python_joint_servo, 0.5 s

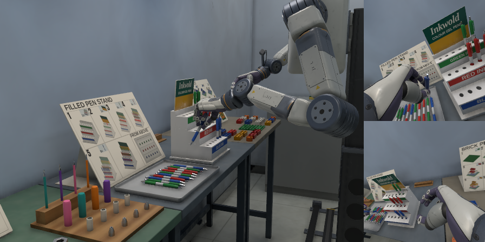R joints 15 97 -56 129 -119 -6 -103, 389 -249 1072, 5 82 -57, 99 -11 -8, 30, tips 15 24 124, 24 69 126, 7 69 125, -10 40 66, -22 39 60. L joints -25 33 -18 136 -16 -46 53, 408 181 984, 42 -19 -89, -91 -7 -42, 0, tips 15 -37 124, 16 -59 125, 6 -44 70, -10 -41 62, -21 -40 56. Torso joints 844. Base. Camera -65 1373 1221, 41 -89 -17, -91 -42 -1
right.servo_j([0.253, 1.696, -0.979, 2.253, -2.077, -0.103, -1.806])
right.gripper.move(0.030)
right.move_thumb(0.015, 0.024, 0.124)
right.move_index(0.024, 0.069, 0.126)
right.move_middle(0.007, 0.069, 0.125)
right.move_ring(-0.010, 0.040, 0.066)
right.move_little(-0.022, 0.039, 0.060)
left.servo_j([-0.429, 0.574, -0.313, 2.374, -0.271, -0.800, 0.932])
left.gripper.move(0.000)
left.move_thumb(0.015, -0.037, 0.124)
left.move_index(0.016, -0.059, 0.125)
left.move_middle(0.006, -0.044, 0.070)
left.move_ring(-0.010, -0.041, 0.062)
left.move_little(-0.021, -0.040, 0.056)
torso.move(0.844)
base.move(0.000, 0.000, 0.000)

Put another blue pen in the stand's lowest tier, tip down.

right.servo_j([0.267, 1.692, -0.991, 2.255, -2.062, -0.098, -1.823])
right.gripper.move(0.031)
right.move_thumb(0.015, 0.023, 0.125)
right.move_little(-0.021, 0.039, 0.060)
left.servo_j([-0.238, 0.063, -0.641, 2.269, -0.574, -1.269, 1.316])
left.move_thumb(0.016, -0.040, 0.124)
left.move_index(0.017, -0.056, 0.124)
